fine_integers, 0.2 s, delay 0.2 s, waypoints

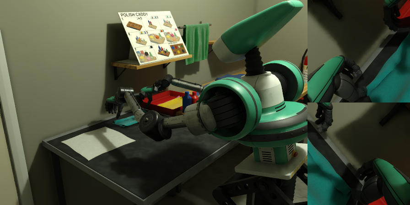R 800 -119 857, 31 0 -95, 91 30 30, 30, tips 15 24 124, 21 70 125, 4 70 125, -13 70 122, -28 72 110. L 799 87 857, 31 -1 -95, -90 32 -30, 31, tips 15 -24 125, 21 -70 125, 4 -70 126, -13 -71 122, -27 -73 109. Base. Camera -336 963 1365, 66 -68 -30, -72 -69 -3
79952,-11860,85655,16997,23154,2677,3043,1454,2432,12408,2127,6977,12508,420,6973,12499,-1277,7031,12195,-2799,7216,10954,79904,8736,85706,-16683,23417,-2826,3141,1481,-2373,12454,2098,-7007,12518,428,-7021,12550,-1278,-7069,12176,-2747,-7257,10943,0,0,0

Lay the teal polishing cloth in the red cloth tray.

79712,-11888,85530,17060,23241,2601,3002,1472,2490,12413,2123,6896,12505,424,6904,12496,-1277,6931,12195,-2799,7116,10954,79780,8689,85616,-16725,23517,-2621,3034,1502,-2413,12458,2098,-6907,12518,433,-6954,12546,-1273,-6999,12171,-2741,-7205,10943,0,0,0
